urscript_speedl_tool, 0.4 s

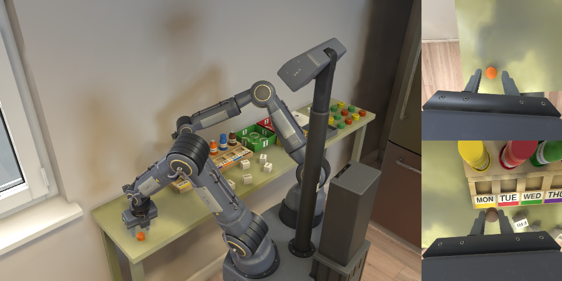R -112 974 1308, 0 100 0, 76 0 65, 27. L -273 1011 1035, -14 97 22, 84 0 54, 43. Camera 1053, -1 53 85, 100 2 0

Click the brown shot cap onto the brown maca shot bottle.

speedl(in_tool([0.061, 0.208, -0.048, 0.01, 0.00, 0.02]), a=5) # right
rq_move(254) # right
speedl(in_tool([0.001, 0.001, 0.000, 0.00, 0.00, 0.00]), a=5) # left
rq_move(155) # left
